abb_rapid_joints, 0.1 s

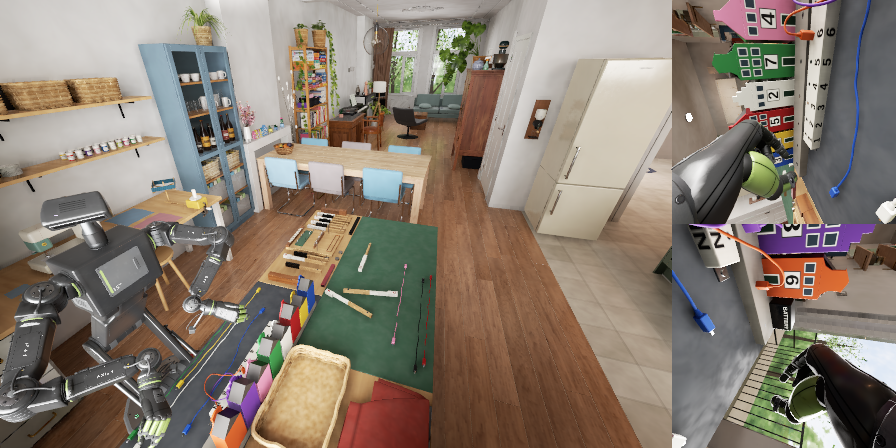R joints 65 45 -83 99 11 -96 37, 551 -354 119, 1 -79 -62, 100 0 1, 11, tips 15 28 124, 15 65 125, 6 43 74, -10 40 66, -22 39 60. L joints 93 14 -121 102 39 -99 69, 516 145 118, 14 77 -62, -98 18 0, 11, tips 15 -28 124, 15 -65 125, 6 -44 74, -10 -40 67, -21 -39 59. Torso joints 437. Base. Camera 1224 -501 1077, -33 80 -51, 93 37 -2
T_ROB_R: MoveAbsJ [65.0,44.8,-82.5,99.4,10.7,-95.6,37.1], vmax, fine, tool0;
T_ROB_R: g_MoveTo 11.0;
T_ROB_R: Set_thumb [14.8,28.4,124.3];
T_ROB_R: Set_index [15.2,65.3,125.4];
T_ROB_R: Set_middle [6.2,43.4,74.0];
T_ROB_R: Set_ring [-10.1,39.9,66.5];
T_ROB_R: Set_little [-21.7,38.8,59.8];
T_ROB_L: MoveAbsJ [93.1,14.4,-121.1,101.5,39.2,-98.7,68.7], vmax, fine, tool0;
T_ROB_L: g_MoveTo 11.3;
T_ROB_L: Set_thumb [15.3,-28.3,124.1];
T_ROB_L: Set_index [15.4,-65.4,125.5];
T_ROB_L: Set_middle [6.0,-44.0,74.0];
T_ROB_L: Set_ring [-9.8,-40.1,66.6];
T_ROB_L: Set_little [-21.5,-39.1,59.2];
Set_torso [437.0];
Set_base [0.0,0.0,0.0];

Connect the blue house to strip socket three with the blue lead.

T_ROB_R: MoveAbsJ [64.8,45.6,-82.4,99.4,10.8,-94.7,37.2], vmax, fine, tool0;
T_ROB_R: g_MoveTo 10.6;
T_ROB_R: Set_thumb [15.0,28.7,124.5];
T_ROB_R: Set_index [15.0,65.4,125.3];
T_ROB_R: Set_middle [6.1,43.5,74.1];
T_ROB_R: Set_ring [-10.0,40.0,65.8];
T_ROB_R: Set_little [-21.2,39.3,59.5];
T_ROB_L: MoveAbsJ [93.1,13.4,-120.8,101.0,39.5,-99.2,68.6], vmax, fine, tool0;
T_ROB_L: g_MoveTo 11.2;
T_ROB_L: Set_thumb [15.4,-28.2,124.2];
T_ROB_L: Set_index [15.0,-65.8,125.5];
T_ROB_L: Set_middle [6.0,-44.2,73.7];
T_ROB_L: Set_ring [-9.8,-39.7,67.0];
T_ROB_L: Set_little [-21.3,-39.1,59.3];
Set_base [-1.4,45.3,2.5];
